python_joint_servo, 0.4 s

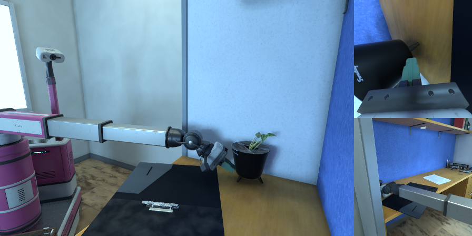R joints -60 89 278 277 -4 -32 -86, 572 1077 791, 45 71 -55, -29 -46 -84, 0. Camera 1153 706 1128, -95 25 -20, 26 97 -1
arm.servo_j([-1.044, 1.547, 0.278, 0.277, -0.063, -0.555, -1.493])
arm.gripper.move(0.000)

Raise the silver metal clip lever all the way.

arm.servo_j([-1.041, 1.547, 0.285, 0.283, -0.059, -0.555, -1.499])
